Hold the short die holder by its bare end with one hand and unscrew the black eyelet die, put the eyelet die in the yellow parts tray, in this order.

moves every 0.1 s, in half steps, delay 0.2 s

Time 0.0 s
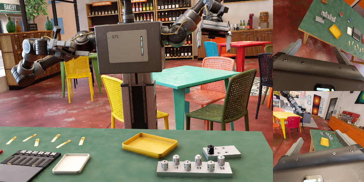C513 R440521545588507452459457419110e344554614 L579529533481573434402480506110e620448627

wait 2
L503500497498500501500
L506500495497498503500e518520500
L511500491497496505500e533534499
L513502487495496507500e543546498
L514502483494496508500e551560496
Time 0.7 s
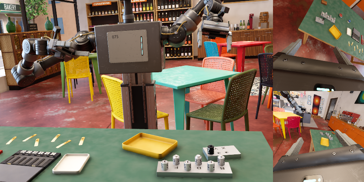C513 R440521545588507452459457419110e344554614 L580529532481572433402479505110e621450627

L513504481494496508500e558574491
L513504478493494511500e560584484
L511508475492494512500e559596477
L507508471492496512500e554604468
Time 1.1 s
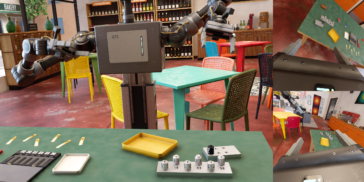C513 R440521545588507452459457419110e344554614 L583529529478568430404473503110e632463626

L501510467493498514500e546612459
L495508465495498512500e537610448
L486510465495498512500e528612437
L480508464495500512500e516612429
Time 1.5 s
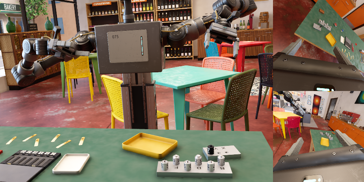C513 R440521545588507452459457419110e345554614 L584531522474562426407464503110e644484620

L475506464493500511500e505604425
L472504466495502509500e494592421
L467504470496504508500e488584424
L467500473497504505500e482572426
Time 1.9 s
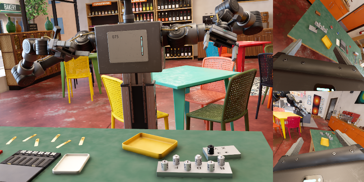C513 R440521545588507452459457419110e344554614 L580533515469556424410456504110e648507606

L468498477497504505500e476556434
L469496482498504504500e477546441
L474496485498504504500e479538453
L480496488
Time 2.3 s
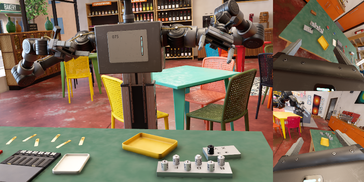C513 R440521545588507452459457419110e345554614 L573533509463553424413452508110e644522591

L486498493
hold
hold
hold
